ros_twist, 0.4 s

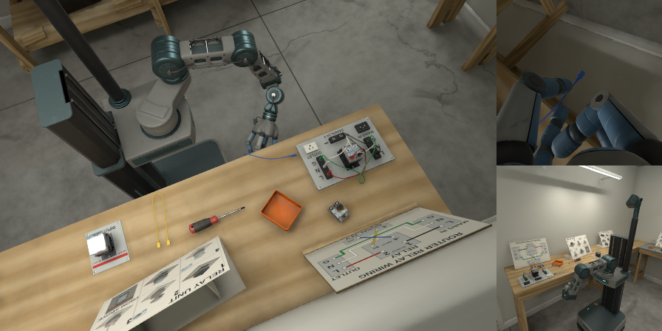R 368 -196 705, -58 -64 -51, 73 -68 2, 33, tips 0 -26 158, -23 0 98, 0 26 157, -36 0 163. Base. Camera 201 -740 1996, 8 38 -92, 92 -38 -7

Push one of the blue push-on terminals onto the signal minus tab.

twist: {linear: {x: -0.010, y: -0.006, z: -0.006}, angular: {x: -0.03, y: 0.01, z: 0.06}}
gripper: {position: 0.033}
thumb: {thumb_x: 0.000, thumb_y: 0.000, thumb_z: 0.000}
index: {index_x: 0.000, index_y: 0.000, index_z: 0.000}
middle: {middle_x: 0.000, middle_y: 0.000, middle_z: 0.000}
ring: {ring_x: 0.020, ring_y: 0.000, ring_z: -0.007}
cmd_vel: {linear: {x: 0.000, y: 0.000}, angular: {z: 0.000}}
